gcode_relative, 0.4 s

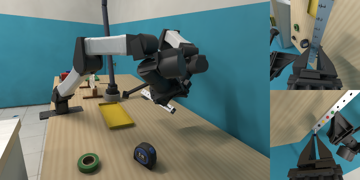R 461 1 167, -8 78 -62, -80 33 51, 9. L 368 63 146, 8 -66 -75, -5 75 -66, 25. Camera 828 -361 384, -80 51 -33, 51 85 8

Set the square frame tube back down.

T1 G91 G1 X-0.4 Y2.3 Z0.1 A0.1 B-0.2 C0.0 S0.0
T2 G91 G1 X0.0 Y0.0 Z0.0 A0.0 B0.0 C0.0 S14.5
